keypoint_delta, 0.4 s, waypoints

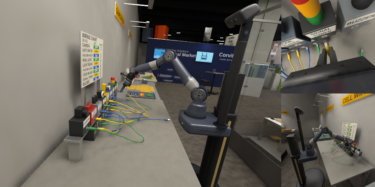R -152 330 1273, -48 88 2, 2 -1 100, 12. Base. Camera 474, 2 26 97, 100 -9 0

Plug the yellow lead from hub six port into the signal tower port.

R487501501499498510499498487 B500500500
